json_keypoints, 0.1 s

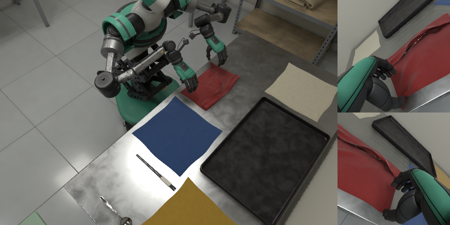R 510 -126 55, 9 0 -100, 100 1 9, 56, tips 15 12 124, 21 82 125, 4 82 126, -13 83 122, -28 85 109. L 507 93 56, 9 -1 -100, -100 1 -9, 56, tips 15 -12 124, 21 -82 125, 4 -82 126, -13 -83 122, -27 -85 110. Base. Camera 1022 -824 1042, -39 42 -82, 73 68 0
{"right": {"points": [499.9, -125.9, 174.2, 472.8, -126.6, 51.4, 548.1, -126.2, 58.0], "thumb": [14.7, 11.6, 124.4], "index": [21.3, 81.9, 125.4], "middle": [3.8, 82.3, 125.6], "ring": [-13.0, 82.9, 121.9], "little": [-28.1, 85.4, 109.4]}, "left": {"points": [495.8, 94.0, 175.5, 469.2, 93.8, 52.6, 544.5, 92.9, 59.5], "thumb": [14.5, -11.8, 124.1], "index": [21.0, -82.4, 125.5], "middle": [3.7, -82.4, 125.5], "ring": [-12.6, -82.6, 121.7], "little": [-27.5, -84.9, 109.6]}, "base": [0.0, 0.0, 0.000]}

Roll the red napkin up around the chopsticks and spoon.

{"right": {"points": [500.0, -126.0, 172.9, 472.7, -126.6, 50.1, 548.2, -126.2, 56.7], "thumb": [14.9, 12.1, 124.4], "index": [21.2, 82.1, 125.4], "middle": [3.8, 82.5, 125.6], "ring": [-13.0, 83.0, 121.9], "little": [-28.0, 85.4, 109.4]}, "left": {"points": [496.0, 93.1, 174.4, 468.9, 92.9, 51.5, 544.2, 92.0, 58.1], "thumb": [14.6, -11.5, 124.1], "index": [21.0, -82.5, 125.5], "middle": [3.8, -82.5, 125.5], "ring": [-12.6, -82.8, 121.7], "little": [-27.4, -84.9, 109.7]}, "base": [-0.2, 0.1, 0.000]}
